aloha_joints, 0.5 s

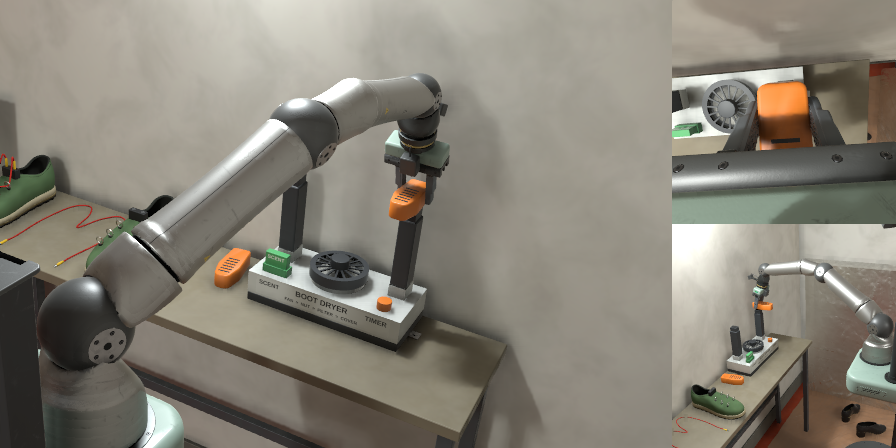R joints 24 56 26 48 -20 63 -5, 776 -166 298, 29 0 -96, -1 -100 0, 46. Torso joints 566. Base. Camera -630 -595 975, 82 34 -46, 43 -90 10
[0.416, 0.977, 0.446, 0.831, -0.349, 1.099, -0.088, 0.42, 0.566, 0.000, 0.000, 0.000]

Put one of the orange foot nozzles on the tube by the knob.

[0.417, 0.981, 0.445, 0.841, -0.349, 1.085, -0.088, 0.33, 0.566, 0.000, 0.000, 0.000]
